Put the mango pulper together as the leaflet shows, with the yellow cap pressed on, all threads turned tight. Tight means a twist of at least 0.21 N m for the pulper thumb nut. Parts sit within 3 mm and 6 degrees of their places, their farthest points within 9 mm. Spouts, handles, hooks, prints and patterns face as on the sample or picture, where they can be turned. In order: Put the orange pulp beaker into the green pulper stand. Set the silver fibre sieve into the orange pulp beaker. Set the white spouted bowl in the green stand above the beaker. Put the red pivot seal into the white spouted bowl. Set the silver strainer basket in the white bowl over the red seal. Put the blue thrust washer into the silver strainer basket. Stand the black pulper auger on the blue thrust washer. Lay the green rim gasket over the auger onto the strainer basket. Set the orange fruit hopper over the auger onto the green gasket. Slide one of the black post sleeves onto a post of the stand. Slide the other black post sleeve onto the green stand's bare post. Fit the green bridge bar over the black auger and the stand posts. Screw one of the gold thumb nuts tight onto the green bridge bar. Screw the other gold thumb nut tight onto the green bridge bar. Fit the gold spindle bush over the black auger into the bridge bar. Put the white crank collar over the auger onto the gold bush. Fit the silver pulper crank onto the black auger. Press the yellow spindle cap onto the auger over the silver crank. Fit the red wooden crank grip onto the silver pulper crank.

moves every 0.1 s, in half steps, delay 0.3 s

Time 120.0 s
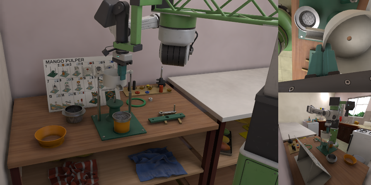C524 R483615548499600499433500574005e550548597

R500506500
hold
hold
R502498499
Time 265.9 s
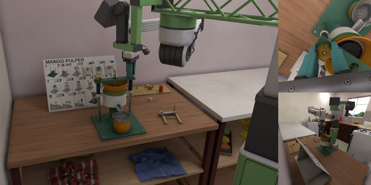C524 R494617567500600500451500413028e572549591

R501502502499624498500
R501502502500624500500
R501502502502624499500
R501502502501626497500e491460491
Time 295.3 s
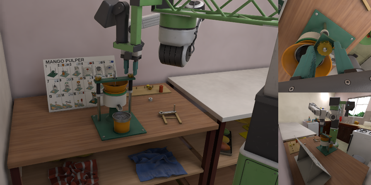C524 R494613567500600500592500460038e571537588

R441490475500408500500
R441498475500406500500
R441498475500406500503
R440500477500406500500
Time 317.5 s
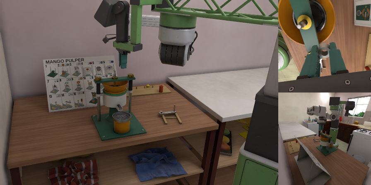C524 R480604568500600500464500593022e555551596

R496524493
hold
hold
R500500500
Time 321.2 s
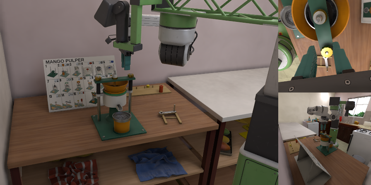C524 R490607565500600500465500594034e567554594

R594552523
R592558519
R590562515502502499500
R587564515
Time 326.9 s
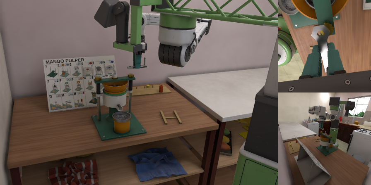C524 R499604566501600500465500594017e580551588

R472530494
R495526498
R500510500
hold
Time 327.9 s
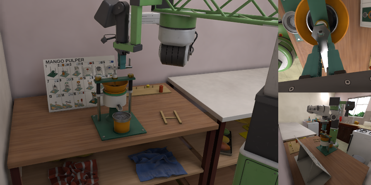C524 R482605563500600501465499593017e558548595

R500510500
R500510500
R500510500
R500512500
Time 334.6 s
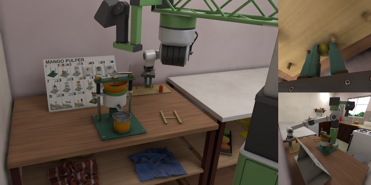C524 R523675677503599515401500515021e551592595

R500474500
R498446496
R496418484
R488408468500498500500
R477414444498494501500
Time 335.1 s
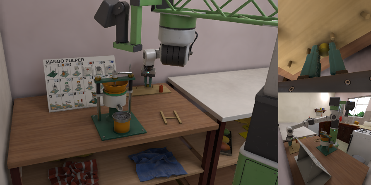C524 R522671677503599516401500515021e552591595

R469432421498492501500
R463446406498492501500
R461450401498492501500e551470484
R460454399497492499500e540476486
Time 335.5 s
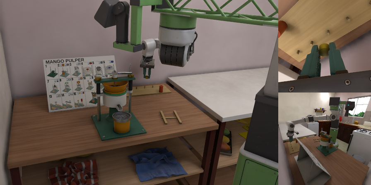C524 R519654668502599516401500513021e564581595

R460454399499492498500e527474490
R458454400498492501500e523466492
R459452402498492501500e515466494
R458454400498492501500
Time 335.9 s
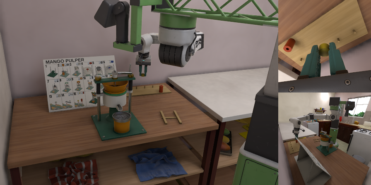C524 R511644648501599516400500507021e576574591

R456450401500492500500
R459454402497490499500
R459450402497490499500
R459450402498492501500
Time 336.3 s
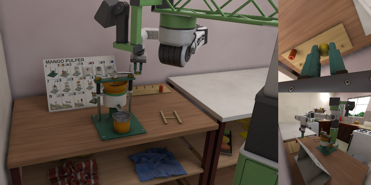C524 R502634627500599516400500501021e579567590

R459452402500492500500
R459450402500492500500e465474512
R459450402498492501500e461472512
R459452402498492501500e450470513
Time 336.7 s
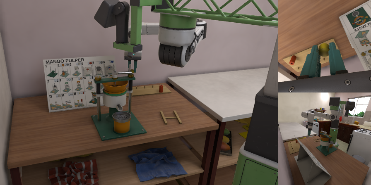C524 R494624607499599516400500495021e577559591

R460452404497492499500
R460450404499490498500
R460450404500490500500
R461452405500492500500
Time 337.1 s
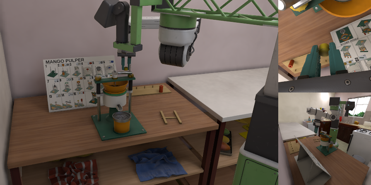C524 R485614586498599516401500489021e569553593

R465458412498494501500
R472484435498494501500
R484508461
R493514483
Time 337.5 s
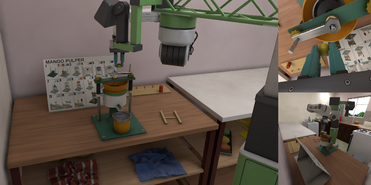C524 R477604567498599516401501483021e554544595

hold
R500500500
hold
hold
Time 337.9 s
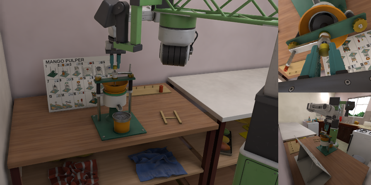C524 R474604559497599515402500481021e545542596

R500504500
R500508500
R500510500
R500510500
R500512500
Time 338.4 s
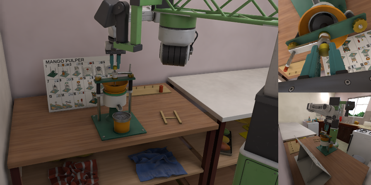C524 R474605559497599515402500481021e545543596

R500510500
R502506499
hold
R500500500
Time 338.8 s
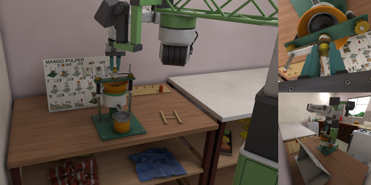C524 R474607559497599515402500481021e544544596

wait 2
R500502500
R500506500
R500510500
R502512499
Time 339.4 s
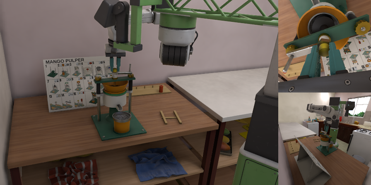C524 R474608559497599515402500481021e544545596

R502514499
R500518500
R500522500
R500524500
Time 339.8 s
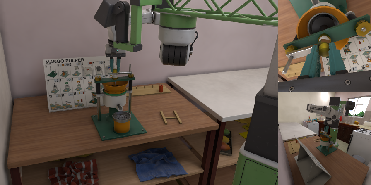C524 R474608559497599516402500481021e544545596

hold
hold
R501518502
R501510502
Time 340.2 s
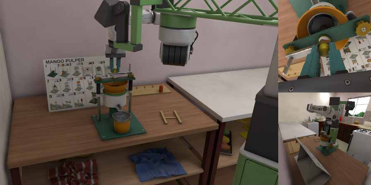C524 R474609559497599516402500481021e544545596

R500504500
R502500499
R502498499
hold
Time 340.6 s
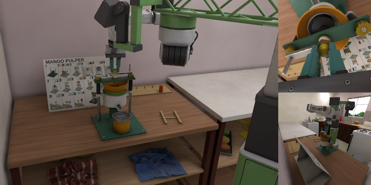C524 R474609559497599515402500481021e544545596

hold
R500498500500500500511
hold
hold
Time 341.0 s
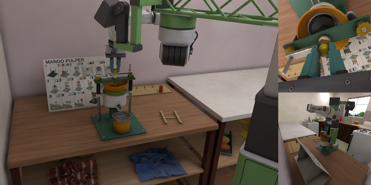C524 R474609559497599515402500481021e544545596

hold
hold
hold
R500496500
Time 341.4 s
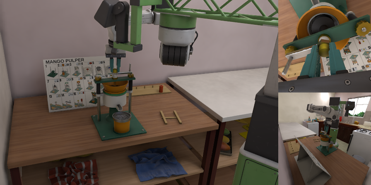C524 R474609559497599515402500481026e544545596

R500476500
R503456505
R518456529499506498500
R534472559497512499500
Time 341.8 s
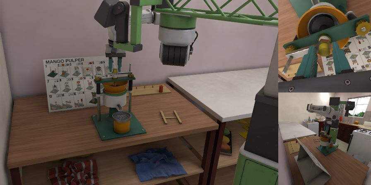C524 R474608559497599515402500481032e544545596

R542502579497514499500
R547528588497516499500
R550542589497518499500
R551544591496518500503
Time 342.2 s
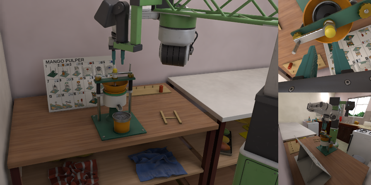C524 R478600568498599514401500486032e552542595

R553542590496516500500
R554544589497516499500
R555542586497518499500
R557542585497518499500
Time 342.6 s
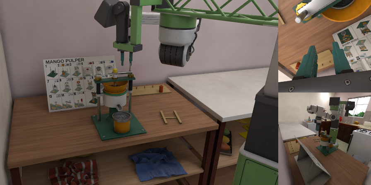C524 R489609586500599511400500498032e569550592

R560544583498518501500
R562544582498516501504
R564542581496516502500
R565542579496518500500
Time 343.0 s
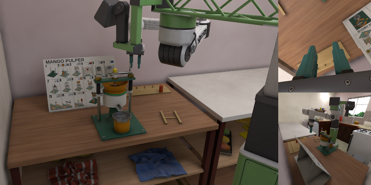C524 R501618605501600508401500511033e580557589

R565542579497518499500
R565544579498518501500
R566542581498516501500
R567544580496516502500
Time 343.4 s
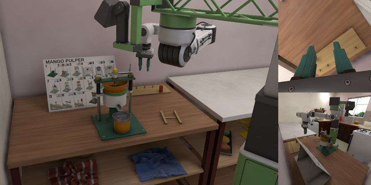C524 R514627621502600505403500523036e588563585

R565542579496518502500
R564544577498518501503e489538506
R561546576498516501500e482534509
R558554571498516501500e475536513
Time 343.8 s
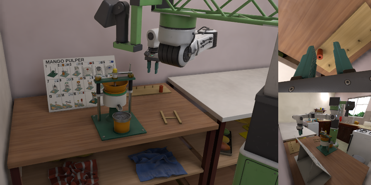C524 R528637638501600502406500535036e590569584

R546564557500512500500
R530572539500508500500
R515566519
R504552507
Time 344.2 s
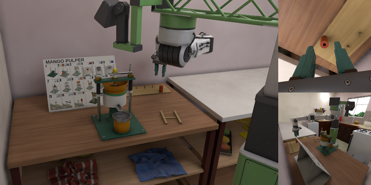C524 R542649655500600500412500547039e585578586

R501528502
R500510500
R500500500
hold
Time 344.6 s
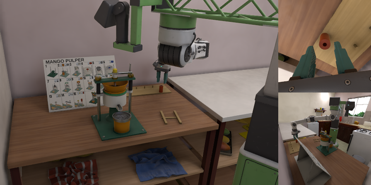C524 R544660657500600500412500548039e583584586

hold
R500514500
R500530500
R500538500
R498532501
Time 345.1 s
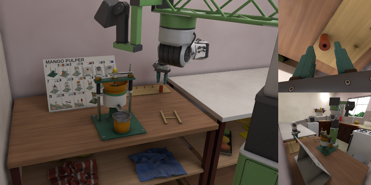C524 R544661657500600500412500548039e582584586

R500524500
R500516500
hold
hold
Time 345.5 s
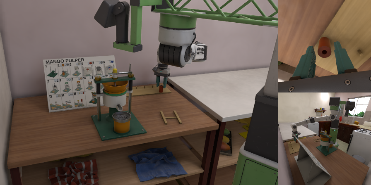C524 R544668658500600500412500548039e581588587

hold
R500500500500500500461
hold
hold
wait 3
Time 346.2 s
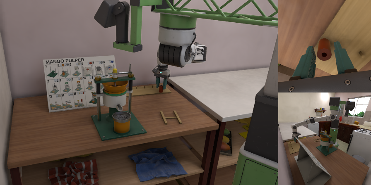C524 R544669658500600500412500548039e580589587

hold
hold
hold
hold
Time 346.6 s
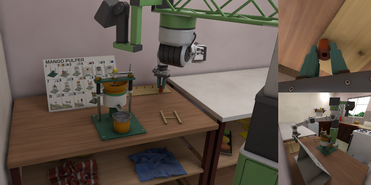C524 R544669658500600500412500548025e580589587

R500474500
R499448498
R494420489500498500500
R487408475500494500500
R476408456500488500500
R466418436498482501500
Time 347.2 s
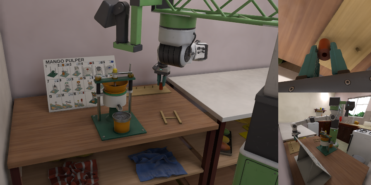C524 R544662657500600500412500548025e582586587

R459430422498480501500
R453438416498478501500
R451442413498476501500
R452442414497476499500e517474489
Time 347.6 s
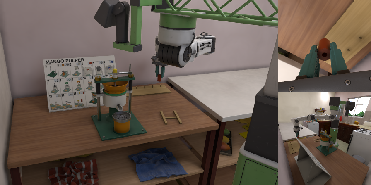C524 R538644647500600501408500539025e589576584

R454442414497476499500
R452442414498476501500
R452442414500478500500
R450440415500478500500
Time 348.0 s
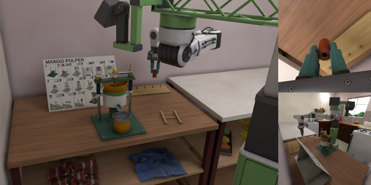C524 R528632629500600500403500523025e594569581

R450440415498476501500
R450440415498476501500
R453438416498476501500
R453438416498476501500
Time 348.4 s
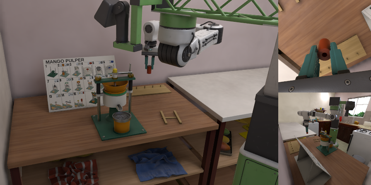C524 R518620611500600501400500507025e595562580

R453438416497478499500
R451440417499478498500
R451438417500476500500
R453438416498476501500
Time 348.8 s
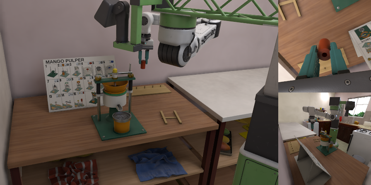C524 R507605592500600500401500488025e589552583

R455440420498478501500
R456450426500480500500
R468480444500484500500
R482508466498490501500
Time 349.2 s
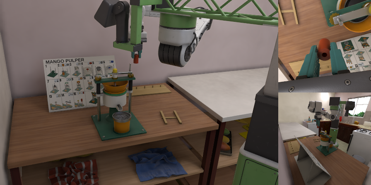C524 R499594577500600500404500473025e581545586

R492516486
hold
hold
hold
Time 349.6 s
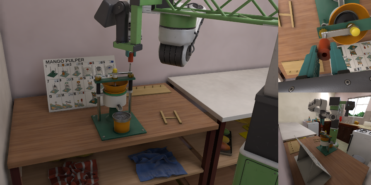C524 R493591567500600500407500464025e572540589

hold
R501504502
R501508502
R502512499
R502512499
hold
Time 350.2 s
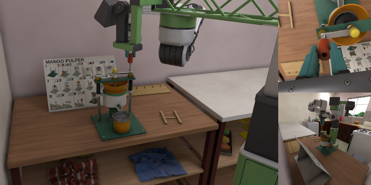C524 R493592567500600500407500464025e572541589

R500502500
hold
hold
R496510497499500503500
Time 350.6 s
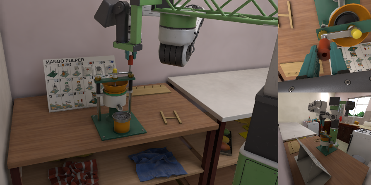C524 R493594567500600500407500464025e572543590

R494520497
R494526497499500503500
R495526498499500503500
R497524499
R497520499
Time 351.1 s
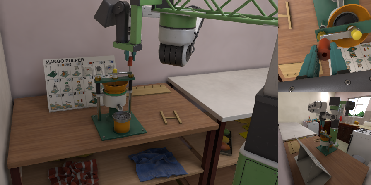C524 R492596566499600499407499464025e572544590

R500514500
R503510501
R503506501499500503500
R503504501
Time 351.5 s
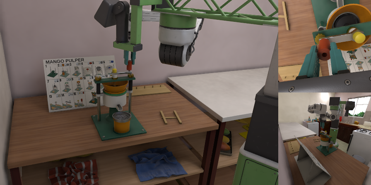C524 R492601566498600499407498464025e571547591

R503502501
R503502501500500500511
hold
hold
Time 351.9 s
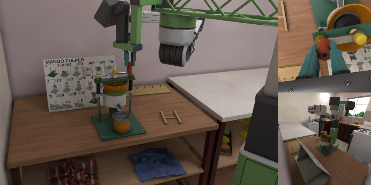C524 R492603566497600499407497464025e573549591

R500500500
hold
hold
hold
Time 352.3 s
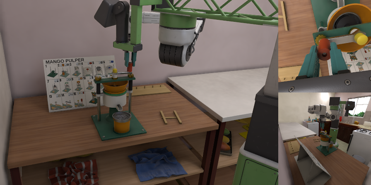C524 R492604566497600499407497464029e573549591

hold
R500482500500500500526
R501462497500500500540
R504442491500500500540
R508432480500500500540e506456486
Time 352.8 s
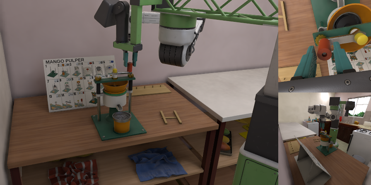C524 R492603566497600498407497464036e573549591

R513434466500500500540e507454483
R518446454500500500540e507460483
R517460459500500500534
R512472471
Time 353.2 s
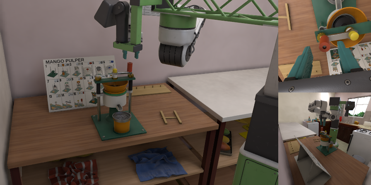C524 R493591564497600499407497464055e574543589

R505486484
hold
hold
hold
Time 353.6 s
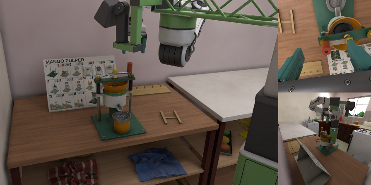C524 R496583556497600499407497464091e575536586

hold
hold
hold
hold
